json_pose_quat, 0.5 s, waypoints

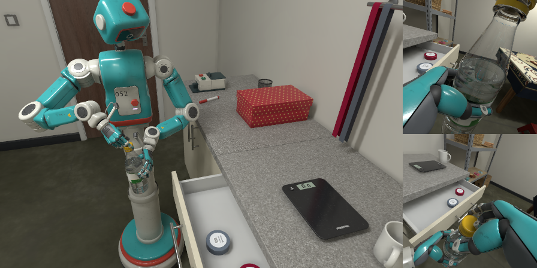R 314 -9 303, -14 62 -77, 98 21 -1, 31, tips 10 3 82, 10 59 83, 4 28 49, -6 27 44, -14 25 40. L 315 -6 185, 46 -79 -40, -86 -50 -1, 49, tips 10 -2 83, 13 -62 84, 2 -60 84, -9 -60 81, -19 -69 67. Camera 1056 36 773, -82 22 -53, 26 97 0
{"right": {"position": [0.314, -0.009, 0.303], "rotation": [0.263, -0.594, -0.731, -0.209], "gripper": 0.031, "thumb": [0.010, 0.003, 0.082], "index": [0.010, 0.059, 0.083], "middle": [0.004, 0.028, 0.049], "ring": [-0.006, 0.027, 0.044], "little": [-0.014, 0.025, 0.040]}, "left": {"position": [0.315, -0.006, 0.185], "rotation": [0.270, 0.724, -0.419, 0.477], "gripper": 0.049, "thumb": [0.010, -0.002, 0.083], "index": [0.013, -0.062, 0.084], "middle": [0.002, -0.060, 0.084], "ring": [-0.009, -0.060, 0.081], "little": [-0.019, -0.069, 0.067]}}

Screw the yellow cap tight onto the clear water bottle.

{"right": {"position": [0.316, -0.010, 0.302], "rotation": [0.417, -0.443, -0.757, -0.241], "thumb": [0.009, 0.002, 0.082], "little": [-0.013, 0.025, 0.040]}, "left": {"position": [0.315, -0.005, 0.186], "rotation": [0.342, 0.649, -0.528, 0.428], "gripper": 0.034, "thumb": [0.013, -0.039, 0.074], "index": [0.013, -0.047, 0.085], "middle": [0.003, -0.043, 0.081], "ring": [-0.008, -0.052, 0.081]}}
